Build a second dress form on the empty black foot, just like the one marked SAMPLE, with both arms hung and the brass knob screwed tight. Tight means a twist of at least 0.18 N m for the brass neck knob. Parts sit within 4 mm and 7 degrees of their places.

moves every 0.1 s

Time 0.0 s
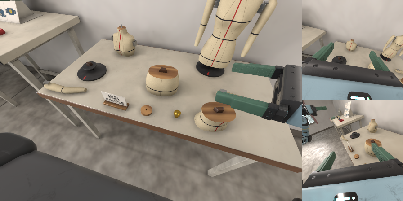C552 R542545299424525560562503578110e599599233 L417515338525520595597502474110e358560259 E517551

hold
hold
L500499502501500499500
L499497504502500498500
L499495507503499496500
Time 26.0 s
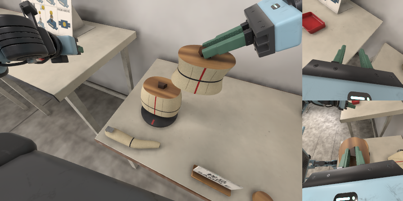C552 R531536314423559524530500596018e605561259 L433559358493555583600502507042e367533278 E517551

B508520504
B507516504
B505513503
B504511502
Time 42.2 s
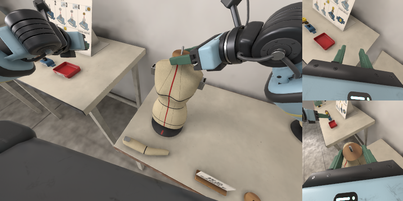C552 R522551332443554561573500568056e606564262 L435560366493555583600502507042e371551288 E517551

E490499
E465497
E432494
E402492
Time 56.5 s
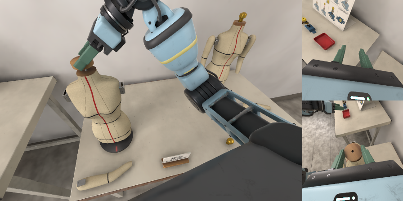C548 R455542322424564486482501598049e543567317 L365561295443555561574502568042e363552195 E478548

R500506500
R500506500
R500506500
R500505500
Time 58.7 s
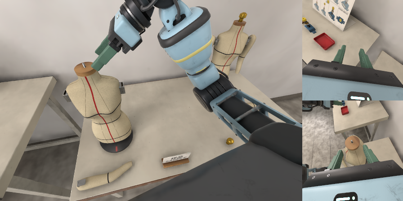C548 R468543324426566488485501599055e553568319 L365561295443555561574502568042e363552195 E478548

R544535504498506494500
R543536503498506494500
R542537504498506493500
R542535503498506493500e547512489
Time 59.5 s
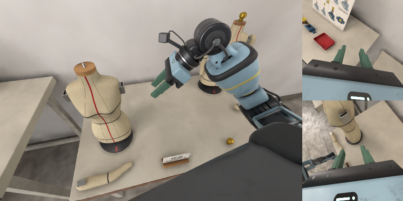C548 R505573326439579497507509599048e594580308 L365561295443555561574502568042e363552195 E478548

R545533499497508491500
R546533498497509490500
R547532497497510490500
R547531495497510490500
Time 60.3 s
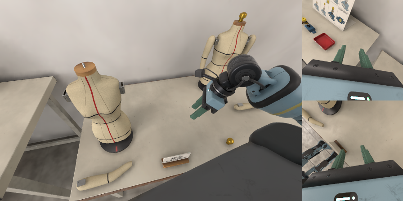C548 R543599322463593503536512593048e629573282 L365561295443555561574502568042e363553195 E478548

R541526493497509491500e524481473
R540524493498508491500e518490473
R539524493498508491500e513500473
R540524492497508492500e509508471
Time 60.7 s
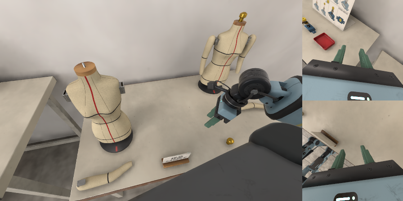C548 R561610319476597504549509587048e637568270 L365561295443555561574502568042e363552195 E478548

R542527492497509492500
R546529491497509491500
R547529491497509490500
R548530491497509490500
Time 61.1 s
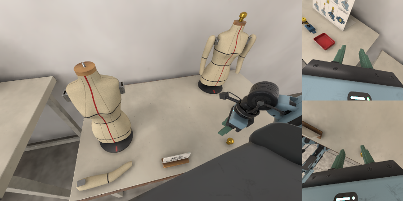C548 R580621315488599502561506579048e639574256 L365561295443555561574502568042e363552195 E478548

R543529491498509491500
R536525492498507492500
R524521495498505495500
R511518498
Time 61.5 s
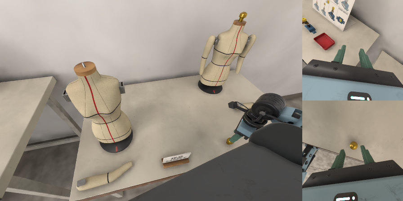C548 R598633311500600499570501571048e639576247 L365561295443555561574502568042e363552195 E478548

R503513499500501499500
hold
hold
R499501500
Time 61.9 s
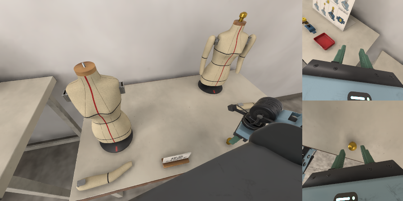C548 R598636311501600499571500571048e639577246 L365561295443555561574502568042e363552195 E478548

R500506500
R500512500
R500517500
R500519500
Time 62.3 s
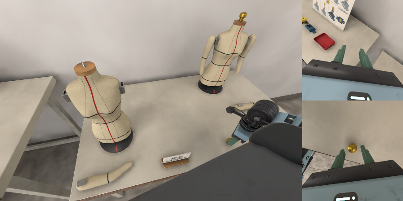C548 R598641311501600499571500571048e639578246 L365561295443555561574502568042e363552195 E478548

R500516500
R500510500
R499504500
hold
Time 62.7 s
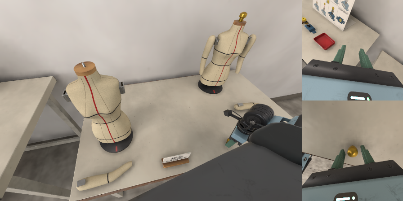C548 R598646311501600499571500571048e638579247 L365561295443555561574502568042e363552195 E478548

hold
R500500500500500500460
R500500500500500500460
R500500500500500500460
R500500500500500500467
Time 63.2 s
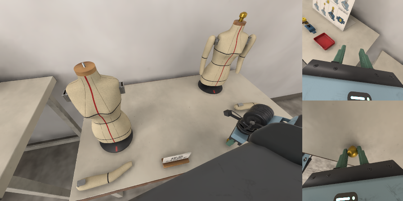C548 R598646311501600499571500571029e638579247 L365561295443555561574502568042e363552195 E478548

hold
hold
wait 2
R500493500
R499486500
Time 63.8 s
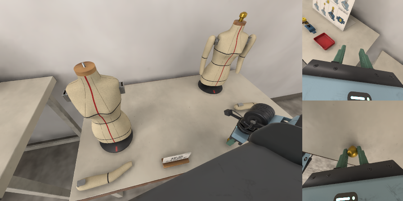C548 R598645311501600499571500571029e638579246 L365561295443555561574502568042e363552195 E478548

R491480500500498500500
R481477500500495500500
R466478501499492500500
R455481500498489500500e496493538
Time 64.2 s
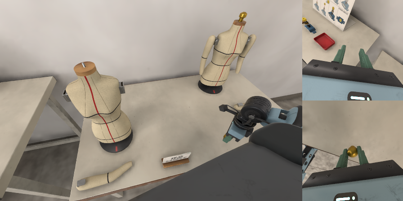C548 R587635311501600498564500577029e639576253 L365561295443555561574502568042e363552195 E478548

R456482501498489500500e494491541
R462483501499491501500e494486539
R466483500499491501500e489494534
R465481500498491500500
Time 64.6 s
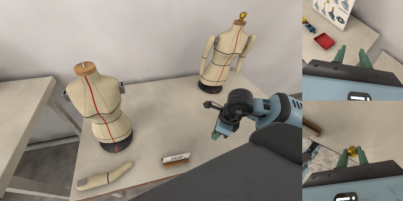C548 R571628312502600497552502585029e636572269 L365561295443555561574502568042e363553195 E478548

R463479502498491500500
R460475502499490500500
R458470502499488501500
R460467503498488500500e460516538
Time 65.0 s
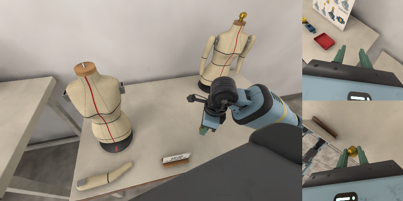C548 R554616313502600495538504592029e622583283 L365561295443555561574502568042e363552195 E478548

R464467503498489500500e466496541
R466466503499490500500e473477543
R467465503499489500500e475468542
R467463504498489500500e473466539
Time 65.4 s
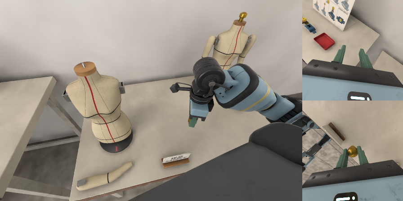C548 R540602314504600493523506597029e609577301 L365561295443555561574502568042e363552195 E478548

R466460504498489501500e470463536
R466458504499489501500e468461532
R466457504499488500500e467461528
R467457504498488500500e464459524
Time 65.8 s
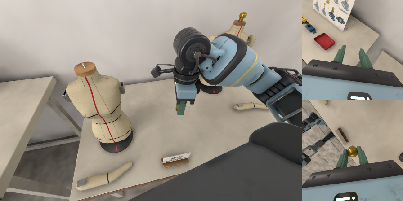C548 R527586316505600492508508599029e595561315 L365561295443555561574502568042e363552195 E478548

R466457504498487500500e464458520
R466458504499487500500e464458515
R466458504499487500500e465457510
R465459503499487500500e465457506
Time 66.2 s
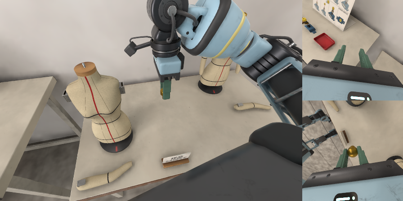C548 R510566318508599490487511598029e580543322 L365561295443555561574502568042e363553195 E478548

R464459503499486500500e461460503
R463461503498486500500e461461499
R461462503498486500500e461459494 Le500501500
R460463502499485501500e460459490
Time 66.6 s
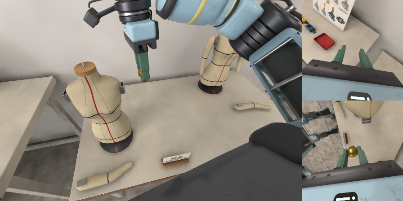C548 R494549319510599489466514593029e563525322 L365561295443555561574502568042e363553195 E478548

R459465502499484500500e457460485
R459466502499484500500e455460480
R457468501498484500500e455461473
R455470501499484501500e451463467
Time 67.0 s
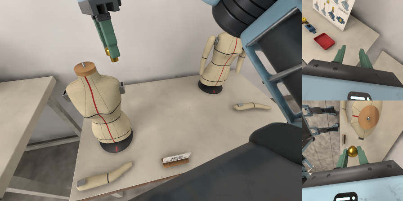C548 R476534320513599489445517582029e543507313 L365561295443555561574502568042e363553195 E478548

R453479502502486503500e452473466
R454490503505488506500e460488473
R463503504507493509500e480498488
R476513504507498509500
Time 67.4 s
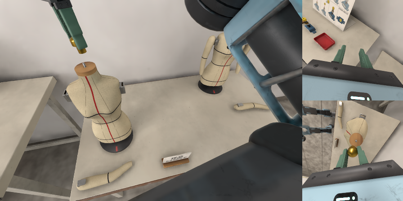C548 R459531322505600498433505574029e527501303 L365561295443555561574502568042e363553195 E478548

R489517503504500507500
R496516501
R499509500
hold
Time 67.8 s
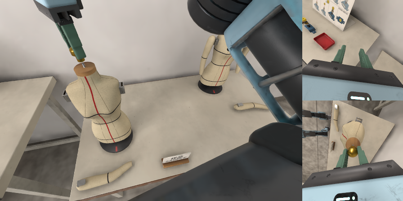C548 R457537322501600500433500574029e528503305 L365561295443555561574502568042e363553195 E478548

hold
hold
R500501501
R500503501501500500500
R500504501
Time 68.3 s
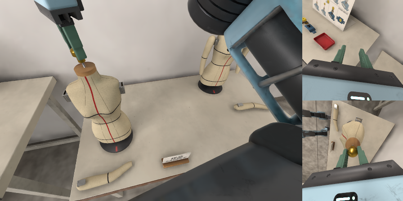C548 R457537322501600501433500574029e529503305 L365561295443555561574502568042e363553195 E478548

R500504501
R500503501500500501500
R500502500
R500502500
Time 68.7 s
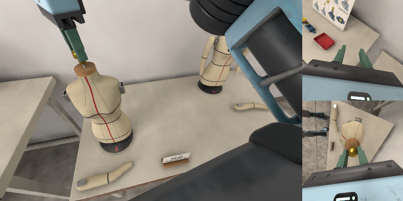C548 R457539322500600501433499574029e529503306 L365561295443555561574502568042e363553195 E478548

R500503500
R500504500
R500505500
R500505500
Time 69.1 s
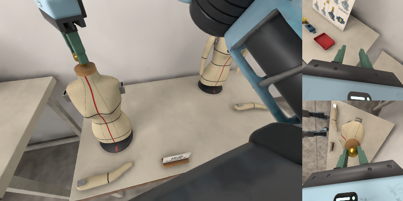C548 R457541322500600501433499574029e530504307 L365561295443555561574502568042e363553195 E478548

R500504500
hold
R500500500
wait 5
R500500500500502500507
